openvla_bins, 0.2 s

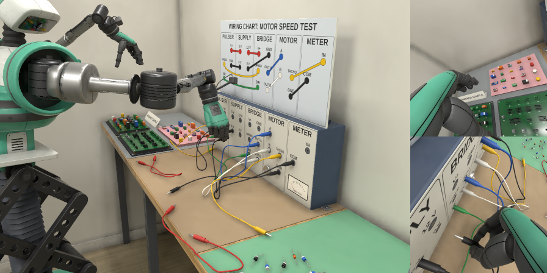R 61 3 1257, 8 75 66, 34 60 -72, 0, tips 15 35 124, 17 57 124, 6 45 63, -10 43 56, -22 42 51. L -319 -308 1466, 2 95 31, -70 23 -67, 96, tips 15 12 123, 21 -106 124, 4 -106 125, -13 -107 122, -28 -104 102. Base. Camera 510, -1 -95 -31

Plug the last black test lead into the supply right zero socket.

140 126 134 127 130 131 2 129 129 128 128 128 128 128 128 128 128 128 128 128 128 128 128 128 128 128 128 128 255 128 128 128 128 128 128 128 128 128 128 128 128 128 128 128 128 128 128
